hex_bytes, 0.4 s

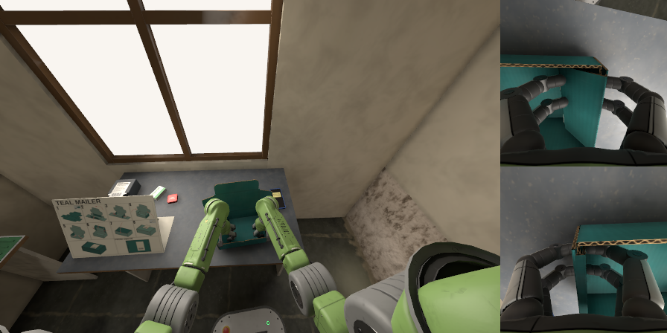R 71 852 370, 0 100 1, -99 0 -14, 4, tips 18 -12 129, 18 9 129, -18 9 130, -18 -12 129. L -140 821 334, -5 100 -1, -99 -5 -16, 46, tips 18 30 130, 18 -32 132, -18 -31 131, -18 30 130. Base. Camera 865, 0 70 71, 100 0 0

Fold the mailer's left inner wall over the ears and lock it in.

800800800800800800FFF8008008008008008008008008008008008007FD83884B6FB7FA7FEA638008008008008137F7800800800800800800800800800
